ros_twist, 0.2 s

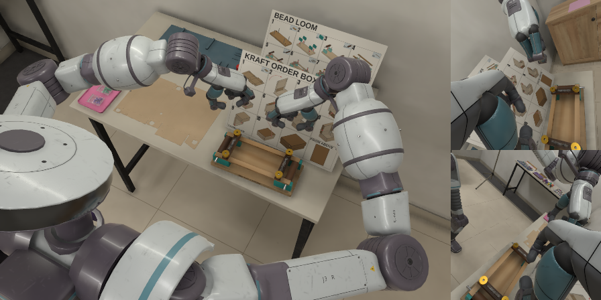R 632 -201 1081, -1 0 -100, -27 96 0, 16, tips 24 33 133, 26 83 135, 9 55 93. L 626 -9 1079, -1 0 -100, -62 78 0, 15, tips 24 -33 133, 26 -83 135, 9 -54 93. Base. Camera -41 -398 2068, 45 28 -85, 47 -88 -5

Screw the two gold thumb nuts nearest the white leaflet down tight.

right_twist: {linear: {x: 0.047, y: -0.003, z: -0.230}, angular: {x: -0.03, y: -0.02, z: -0.97}}
right_gripper: {position: 0.016}
right_thumb: {thumb_x: 0.000, thumb_y: 0.000, thumb_z: 0.000}
right_index: {index_x: 0.000, index_y: 0.000, index_z: 0.000}
right_middle: {middle_x: 0.000, middle_y: 0.000, middle_z: 0.000}
left_twist: {linear: {x: 0.050, y: -0.004, z: -0.228}, angular: {x: 0.01, y: -0.01, z: -0.19}}
left_gripper: {position: 0.015}
left_thumb: {thumb_x: 0.000, thumb_y: 0.000, thumb_z: 0.000}
left_index: {index_x: 0.000, index_y: 0.000, index_z: 0.000}
left_middle: {middle_x: 0.000, middle_y: 0.000, middle_z: 0.000}
cmd_vel: {linear: {x: 0.000, y: 0.000}, angular: {z: 0.00}}
